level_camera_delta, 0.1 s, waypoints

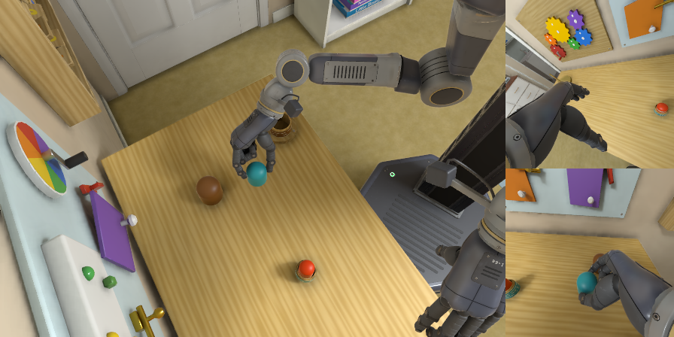R -44 792 354, 12 84 -52, -97 0 -23, 26, tips 15 18 124, 15 74 125, 6 44 64, -9 41 57, -21 41 52. L 227 609 75, -8 100 2, 38 1 92, 96, tips 15 12 123, 21 -106 124, 4 -106 125, -13 -107 122, -28 -104 102. Camera 898, -6 91 41, 100 6 0

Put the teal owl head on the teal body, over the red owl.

R532495448500499499485t501510499i501491498m500501499r500500500l500500500 L500500499500500500500
